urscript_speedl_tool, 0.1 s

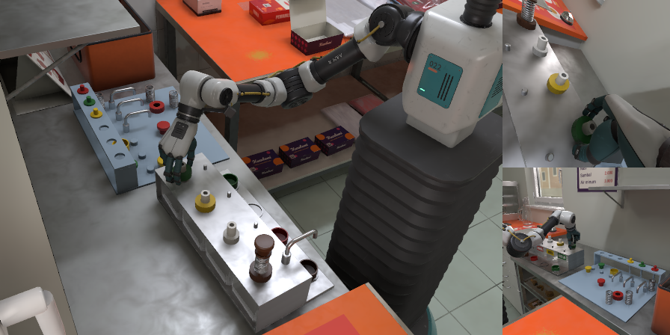R -117 897 975, 0 100 1, -42 1 -91, 56, tips 15 11 124, 24 83 126, 6 82 125, -10 41 66, -22 38 59. Base. Camera 1834, 5 67 74, 100 -7 0

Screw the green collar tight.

speedl(in_tool([-0.004, 0.000, -0.009, 0.05, -0.01, -1.88]), a=5)
rq_move(104)
set_thumb([0.000, 0.000, 0.000])
set_index([0.000, 0.000, 0.000])
set_middle([0.000, 0.000, 0.000])
set_ring([0.000, 0.000, 0.000])
set_little([0.000, 0.000, 0.000])
set_base([0.000, 0.000, 0.00])
